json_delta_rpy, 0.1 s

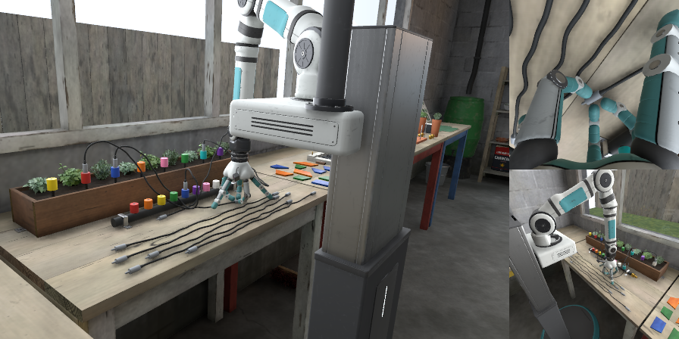R 420 -135 6, 0 0 -100, 95 -33 0, 21, tips 0 -19 133, 111 -36 131, 11 15 133, -11 15 133, -113 -37 129. Base. Camera -383 826 455, 59 -77 -25, -78 -62 5

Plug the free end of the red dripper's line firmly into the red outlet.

{"arm": {"position": {"x": -0.1, "y": 0.2, "z": -1.2}}}
